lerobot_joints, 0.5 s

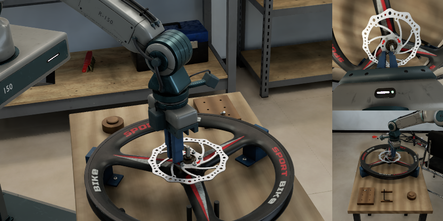R joints 28 60 24 63 -22 61 -61, 697 -189 108, 1 1 -100, 83 -56 1, 9. Torso joints 556. Camera 1099 -1018 745, -39 77 -50, 90 42 -5
{"j1.pos": 28.3, "j2.pos": 59.8, "j3.pos": 23.5, "j4.pos": 62.9, "j5.pos": -22.4, "j6.pos": 60.9, "j7.pos": -61.1, "grip.pos": 8, "t1.pos": 556.3}

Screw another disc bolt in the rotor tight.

{"j1.pos": 22.7, "j2.pos": 58.4, "j3.pos": 12.1, "j4.pos": 62.5, "j5.pos": -11.6, "j6.pos": 59.8, "j7.pos": -10.3, "grip.pos": 0, "t1.pos": 555.6}
